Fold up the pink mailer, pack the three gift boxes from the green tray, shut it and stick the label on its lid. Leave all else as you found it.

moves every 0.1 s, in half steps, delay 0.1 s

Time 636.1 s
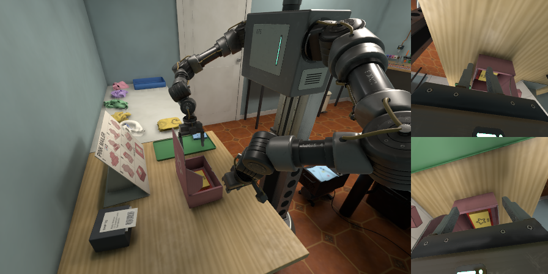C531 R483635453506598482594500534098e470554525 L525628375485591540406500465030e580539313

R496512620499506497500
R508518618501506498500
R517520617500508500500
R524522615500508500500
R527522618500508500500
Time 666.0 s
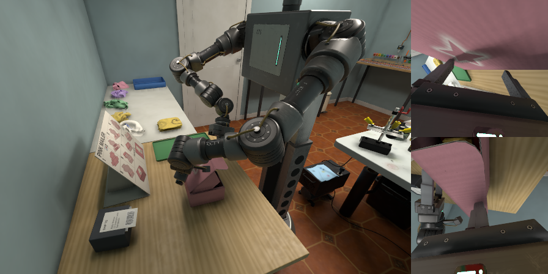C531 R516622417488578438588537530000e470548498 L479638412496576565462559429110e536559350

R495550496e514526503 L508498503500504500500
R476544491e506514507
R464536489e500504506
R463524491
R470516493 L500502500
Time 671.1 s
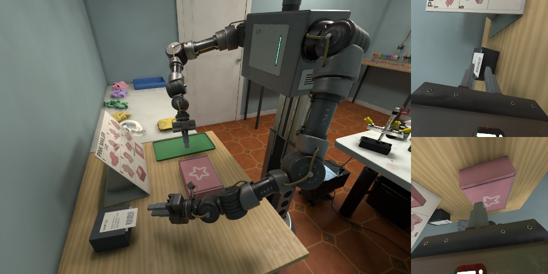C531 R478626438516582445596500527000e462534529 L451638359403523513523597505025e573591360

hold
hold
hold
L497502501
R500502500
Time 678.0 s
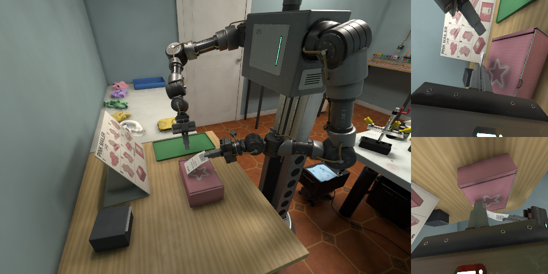C531 R479627435517582445596498528000e462534525 L499624418405532504533594510000e625600394

R520524418503496491500 L506556502501496498500
R521528414503496492500e519524407 L512550502
R521530427502498494500e523526421 L516538504
R516526446e521522444 L513526505
R510522467e516518463 L508516503
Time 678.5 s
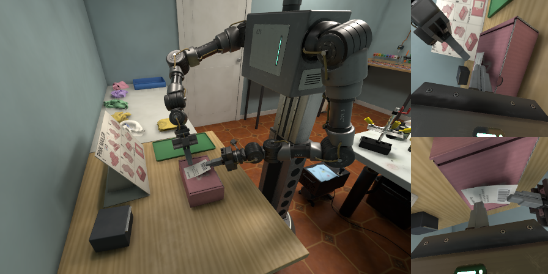C531 R484634414525582448595491531000e466541504 L502637419406533503533594511000e625600396

R505518487 L503506503
R499518497
R499520502
R499522502
R499518502
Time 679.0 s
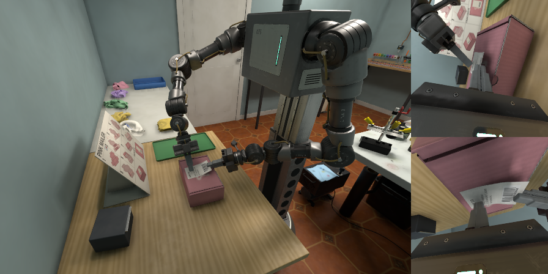C531 R484640412525582448595491530000e469545499 L502638419406533502533594511000e625600397

R500512500
hold
hold
L500500500500500500514
hold
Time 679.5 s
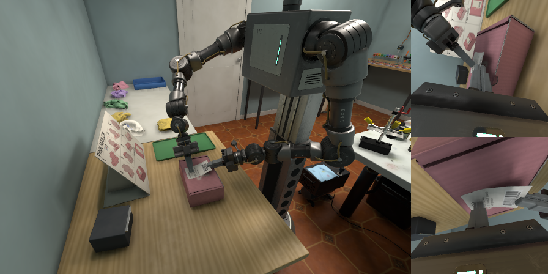C531 R484641412525582448595491530000e469546498 L502638419406533502533594510000e625600397

hold
hold
hold
hold
hold
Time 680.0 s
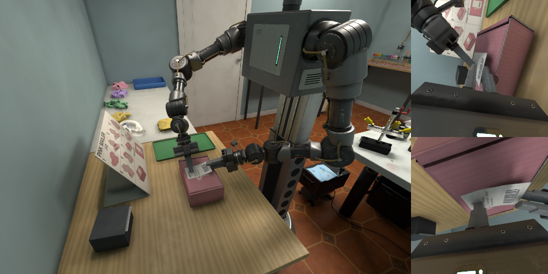C531 R484641412525582448595491530000e469546498 L502638419406533502533594510014e625600397

hold
L502500501
L516498504
L531500507500500500494
L546510508e534488495
L553522507500500500495
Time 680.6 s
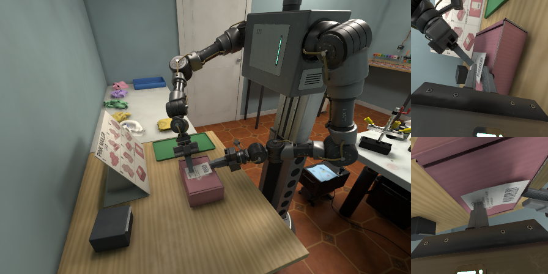C531 R484641412525582448595491530000e469546498 L507638421406533502533594510007e628599397

L544538497500500500497
L527546491
L507544488
L495534490
L494520493
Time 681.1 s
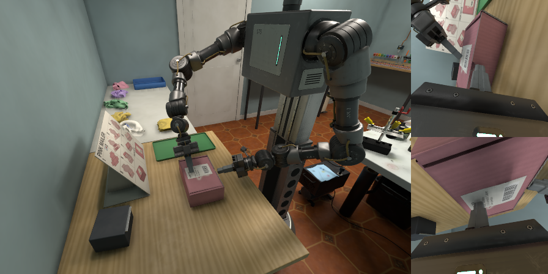C531 R484641412524582448595491530000e469546498 L514648419406533502533594510000e633597396

hold
hold
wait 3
L499500497
hold
hold
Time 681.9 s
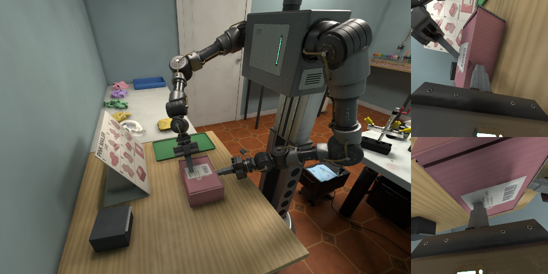C531 R484641412525582448595491530000e469546498 L514649419406533502533594510000e631598396

L498500499
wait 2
R508506503
R517506506
R529506508
R538506512
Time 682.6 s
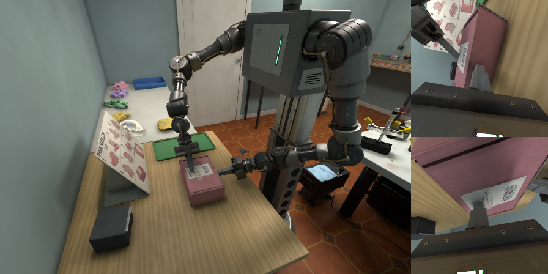C531 R486641412524582447595492530000e469547499 L514649419406533502533594510000e631598396

R546506515
R548508515
R546508515
R546506515
R544506514
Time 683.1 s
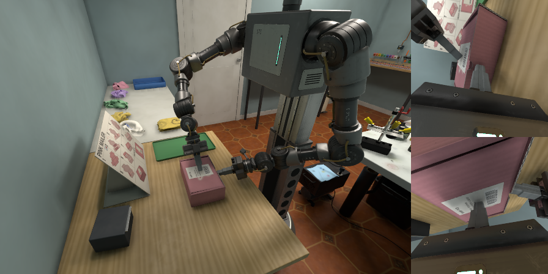C531 R495641415523582447595492530000e469549502 L514649419406533502533594510000e632598396

R542506513
R544506514
R542504513
R538506512
R527506508
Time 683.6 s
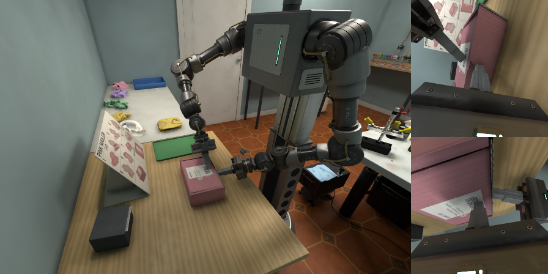C531 R505642418524582448595492530000e470551505 L514649419406533502533594510000e632598396

R518506504
hold
hold
hold
R502482507 L519488494
R498458516501500498540 L536474483500504500540
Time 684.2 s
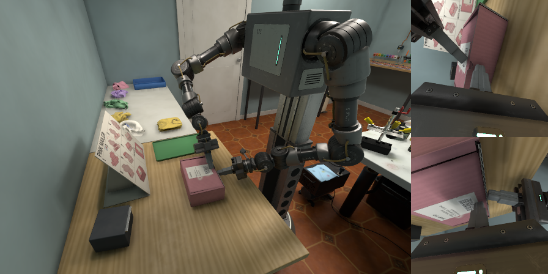C531 R507642419524582447595492530000e471552505 L514649419406533502533594510000e632598396

R477444545500500500540e471456549 L536458454501512492540
R465446577500500500540e467446577 L523446425501522485540
R454452596500500500540 L508440409502528482540
R449456603500500500540 L499438399503532480540
R449458605501500498540 L496438396503534480540e459416304
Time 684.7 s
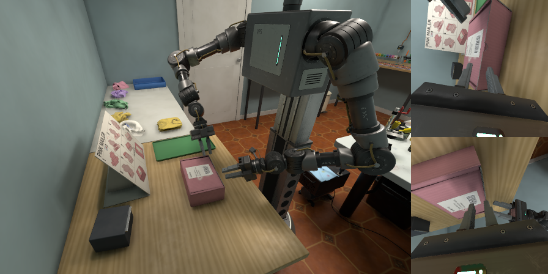C531 R501630433524582448595492530028e464542521 L520638405410541515542590507039e639590372

R453460600501498498540 L498440401501532479540
R461468582500498500540e501454584 L501450417502526482540
R474478561500500500539 L501464441502520488527
R486488533 L500482466500510494500
hold
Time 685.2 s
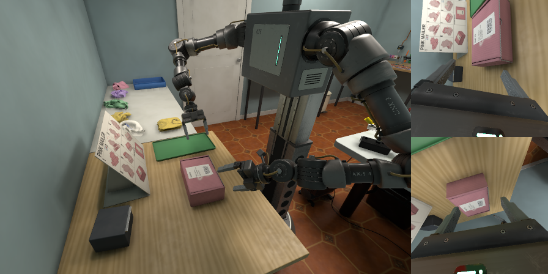C531 R490620456524582448595491530100e463530545 L520624382424554537556582496109e629568333

hold
hold
hold
hold
hold
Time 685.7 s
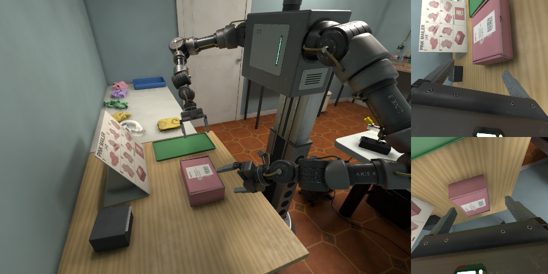C531 R489620458524582448595491530110e464530546 L520623381425555538557582495110e628567331

hold
hold
hold
hold
hold
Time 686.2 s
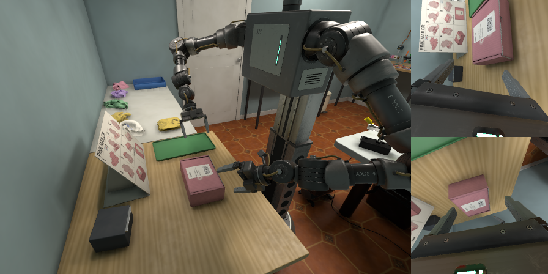C531 R489620458524582448595491530110e464530546 L520623381425555538557582495110e628567331

hold
hold
hold
hold
hold
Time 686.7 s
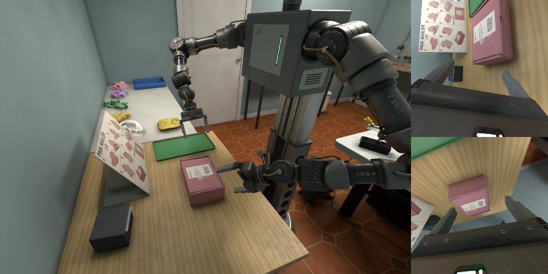C531 R489620458524582448595491530110e464530546 L520623381425555538557582495110e628567331

done
